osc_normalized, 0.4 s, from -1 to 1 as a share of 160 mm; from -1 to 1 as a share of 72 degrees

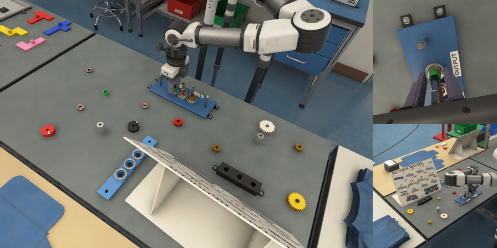R 562 -64 35, 0 -1 -100, -100 -1 0, 30. Base. Camera 1132 273 662, -56 -26 -79, -52 85 9

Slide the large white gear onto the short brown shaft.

[-0.001, 0.039, 0.161, 0.000, 0.001, 0.007, -0.27, 0.000, 0.000, 0.000]
